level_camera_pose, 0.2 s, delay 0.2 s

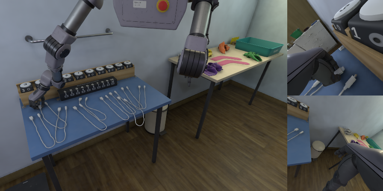R 305 490 972, 0 100 0, 12 0 99, 96, tips 15 -12 123, 26 105 124, 5 106 125, -16 106 122, -40 102 103. L -653 680 897, 1 100 1, 85 -1 52, 13, tips 14 -31 125, 22 -59 125, 5 -59 125, -11 -40 65, -27 -38 59. Base. Camera 695, 2 54 84, 100 -4 0
R576623493500600500512500599096t500500500i500500500m500500500r500500500l500500500 L337670474501600501585499552013t500500500i500500500m500500500r500500500l500500500 B500500500

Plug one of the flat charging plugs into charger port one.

R576622493 L338669473500600500585500552000t506460481i499518493m500516491r500500496l500500496
